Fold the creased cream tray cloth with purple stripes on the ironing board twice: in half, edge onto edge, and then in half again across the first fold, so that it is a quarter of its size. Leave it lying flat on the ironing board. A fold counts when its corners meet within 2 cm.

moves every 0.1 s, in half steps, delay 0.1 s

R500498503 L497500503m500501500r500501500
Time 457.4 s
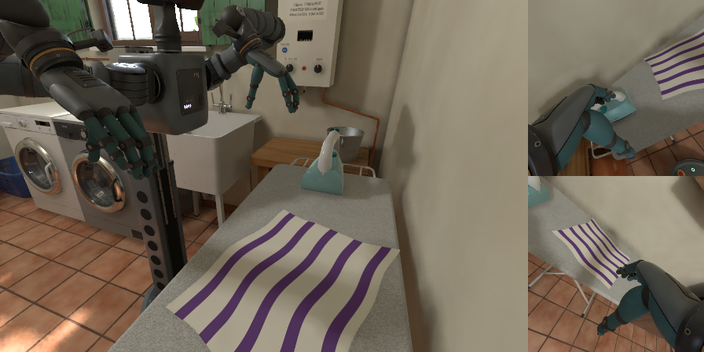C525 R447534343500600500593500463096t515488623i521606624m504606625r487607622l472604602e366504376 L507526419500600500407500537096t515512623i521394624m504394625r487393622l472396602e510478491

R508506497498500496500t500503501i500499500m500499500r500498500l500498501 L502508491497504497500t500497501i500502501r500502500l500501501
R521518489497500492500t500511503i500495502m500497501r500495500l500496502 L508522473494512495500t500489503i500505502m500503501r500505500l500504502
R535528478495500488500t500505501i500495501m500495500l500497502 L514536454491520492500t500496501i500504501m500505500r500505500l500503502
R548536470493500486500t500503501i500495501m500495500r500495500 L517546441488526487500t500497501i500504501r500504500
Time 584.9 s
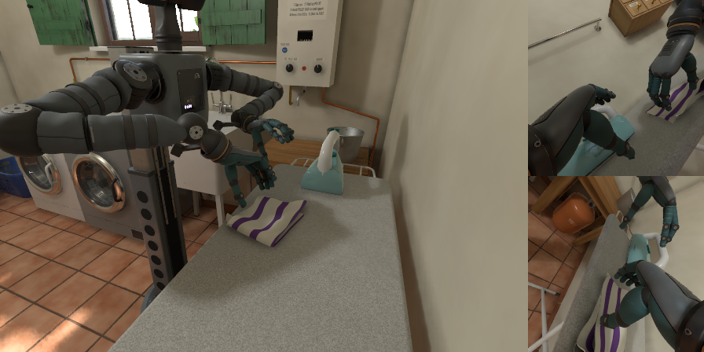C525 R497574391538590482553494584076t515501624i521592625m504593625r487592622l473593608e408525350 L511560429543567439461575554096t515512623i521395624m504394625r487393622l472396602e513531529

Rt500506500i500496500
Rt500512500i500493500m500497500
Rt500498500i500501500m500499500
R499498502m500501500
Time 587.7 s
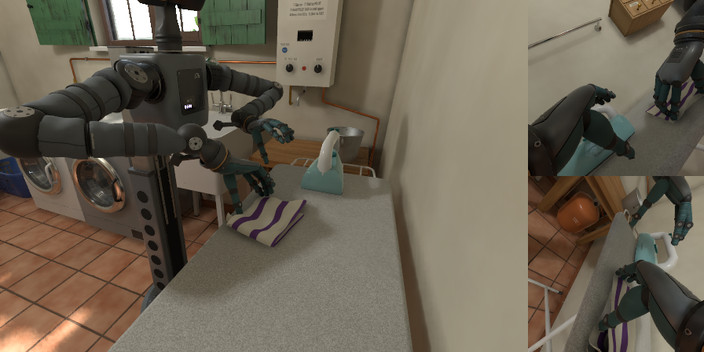C525 R495580391538590481552496585094t514493624i521602625m504601626r487602622l472601604e408526350 L511560429543567439461575554096t515512623i521395624m504394625r487393622l472396602e513531529

R500502506t503493498
hold
R499502504m500501500
hold
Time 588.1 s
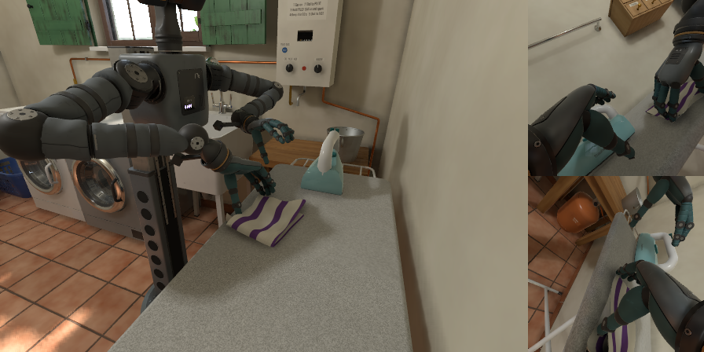C525 R496580392538590481552496585096t515487623i521604624m504604626r487605621l473600604e409526350 L511560429543567439461575554096t515512623i521395624m504394625r487393622l472396602e513531529

hold
R499500502500500500500t502500500
Rt502501500
hold
R499494502t502502501
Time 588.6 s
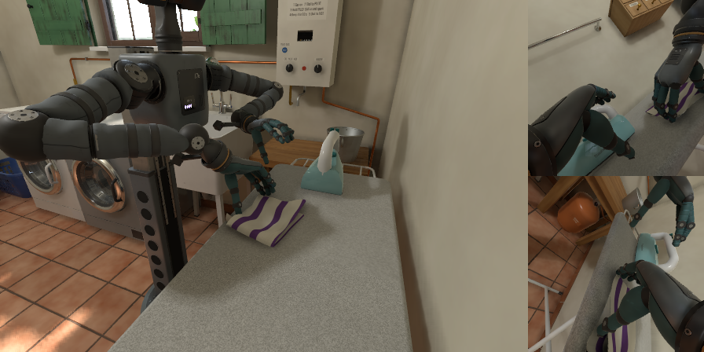C525 R496580392538590481552497585096t515486622i521604624m504605626r487605621l473600604e409527350 L511560429543567439461575554096t515512623i521395624m504394625r487393622l472396602e513531529

R499488502t503502501
R499482502t501502501
R499476502t499501500
R498468499
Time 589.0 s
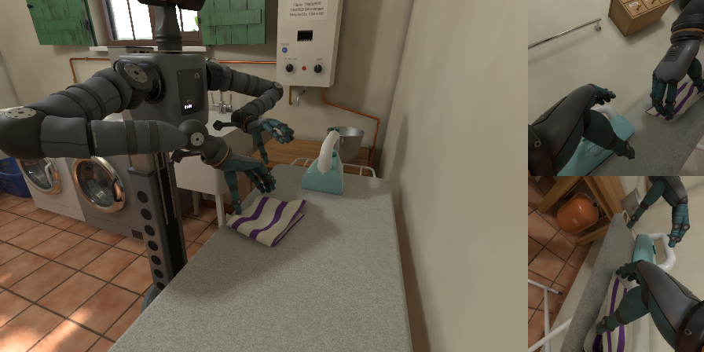C525 R496578392538591481552496585096t517489623i521604624m504605626r487605621l473600604e409526350 L511560429543567439461575554096t515512623i521395624m504394625r487393622l472396602e513531529

R495466496t498500500
R492470491t499500500
R492476488
R495488490
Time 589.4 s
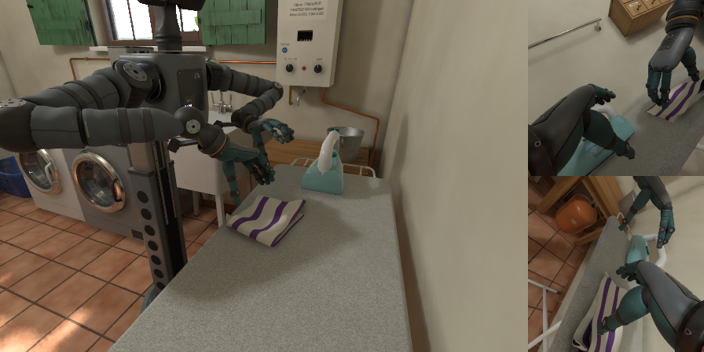C525 R495571390538590481552496585096t515489623i521604624m504605626r487605621l473600604e407523350 L511560429543567439461575554096t515512623i521395624m504394625r487393622l472396602e513531529

hold
R499498502
hold
R500498503499500502500
R508496499499504510500
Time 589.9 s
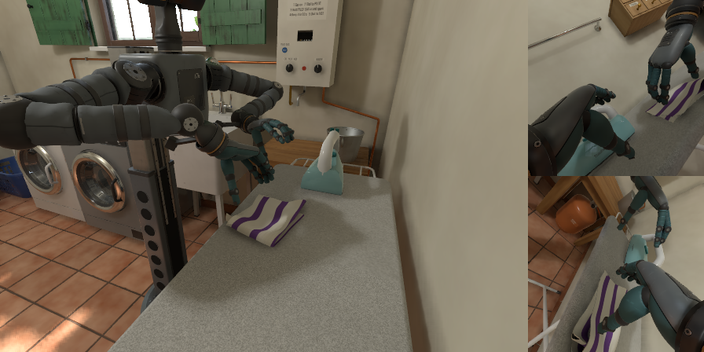C525 R495570389538591481552496585096t515489623i521604624m504605626r487605621l473600604e406521350 L511560429543567439461575554096t515512623i521395624m504394625r487393622l472396602e513531529

R517492496501508520500e548520494
R525490493502512528500t500499500i500501500m500501500r500501500l499504498e566524494
R531490490501514533500i500500501l499503498
R533494489501514533500t500499500i500501500m500501500r500501500l499504498
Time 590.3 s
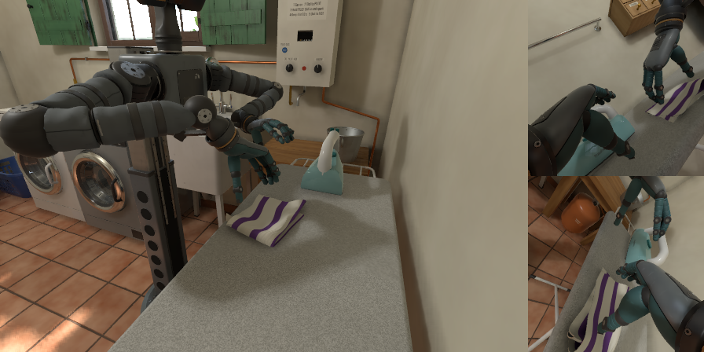C525 R498569387524595479557503582096t515489623i521605624m504605626r487605621l473601604e415525349 L511560429543567439461575554096t515512623i521395624m504394625r487393622l472396602e513531529

R536498489502514531500
R539504486502514531500
R543510484499512531500
R543516484500512530500
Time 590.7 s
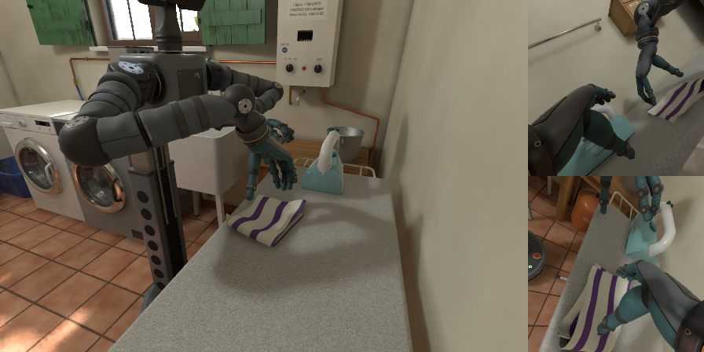C525 R505569384497598480562518576096t515488623i521606624m504606626r487606621l472605602e434529351 L511560429543567439461575554096t515512623i521395624m504394625r487393622l472396602e513531529

R539520486500510524500
R524522491499506513500
R508522497
R498518499
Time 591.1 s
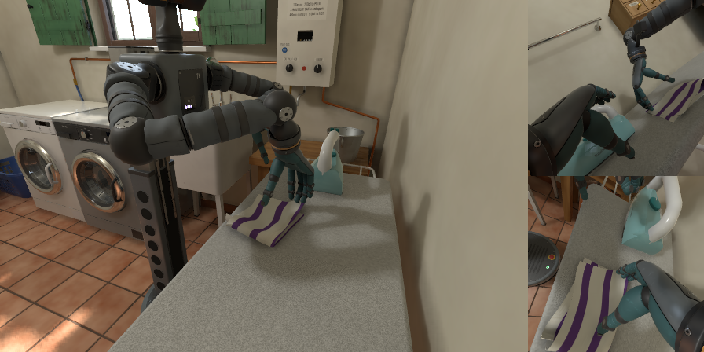C525 R513573382478596480563529572096t515488623i521606624m504606626r487606621l472605602e448530356 L511560429543567439461575554096t515512623i521395624m504394625r487393622l472396602e513531529

R497512500
R499506502500500500500
R499502502
R500502500m500501500
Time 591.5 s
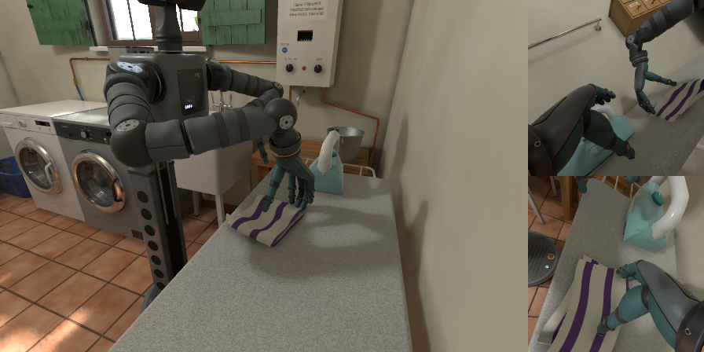C525 R513576381478596481564529571096t515488623i521606624m504605626r487606621l472605602e447532357 L511560429543567439461575554096t515512623i521395624m504394625r487393622l472396602e513531529

R501502498
R503500497
R504500495
R504500495m499502499
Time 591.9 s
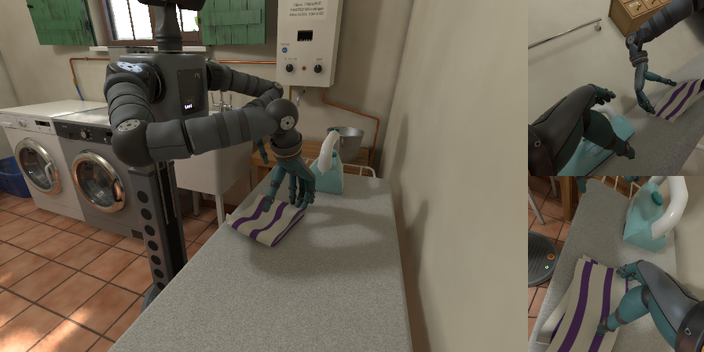C525 R514576381478596481563529572096t515488623i521606624m505605626r487606621l472605602e448532357 L511560429543567439461575554096t515512623i521395624m504394625r487393622l472396602e513531529

R503500497
hold
hold
R497494500
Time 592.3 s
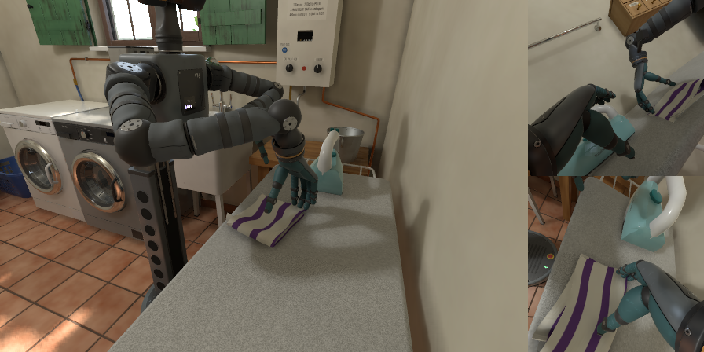C525 R515576380478596481563529572096t515488623i521606624m504606625r487606621l472605602e448531357 L511560429543567439461575554096t515512623i521395624m504394625r487393622l472396602e513531529

R497486500
R499476502m500500501
R497468500498500499500
R484464497498496490500
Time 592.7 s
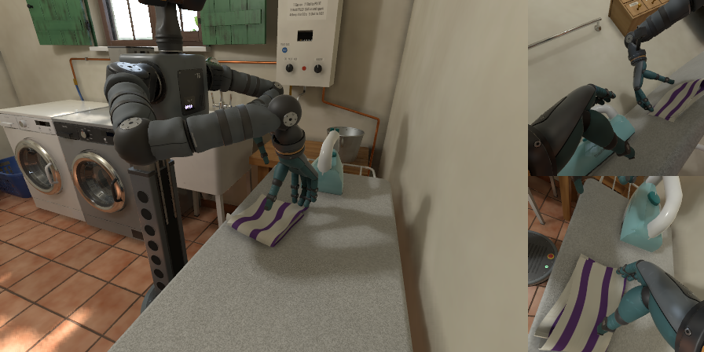C525 R515573380478596480564529571096t515488623i521606624m504607625r487606621l472605602e449530357 L511560429543567439461575554096t515512623i521395624m504394625r487393622l472396602e513531529

R471464491495494482500m500499500
R461462487494492476500
R458458484494490473500
R464464487493492478500
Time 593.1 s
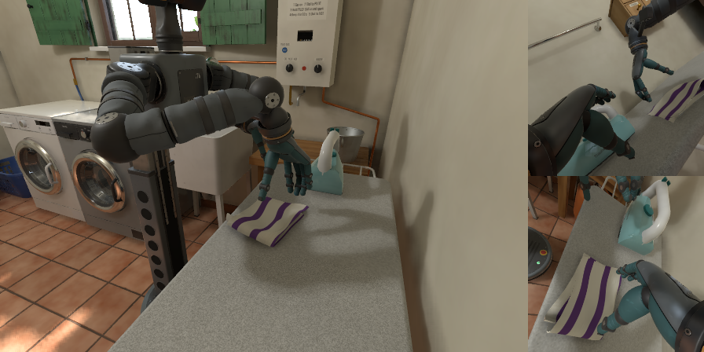C525 R510565378491597477564524573096t515488623i521606624m504606625r487606621l472605602e440528353 L511560429543567439461575554096t515512623i521395624m504394625r487393622l472396602e513531529

R474472490496494483500
R486484495498496490500
hold
hold
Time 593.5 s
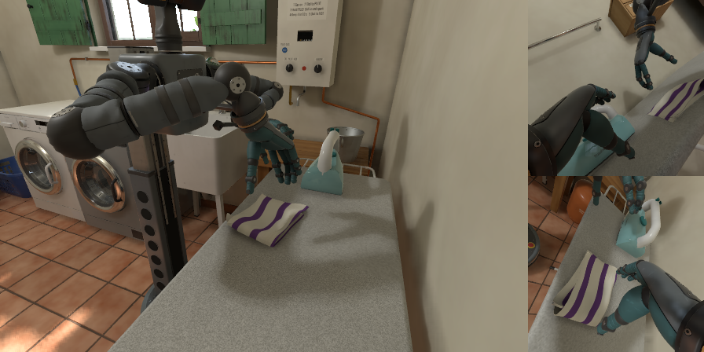C525 R505559375506596474563517576096t515488623i521606624m504606625r487606621l472605602e429525350 L511560429543567439461575554096t515512623i521395624m504394625r487393622l472396602e513531529

hold
R485484492
R471470482
R460458473
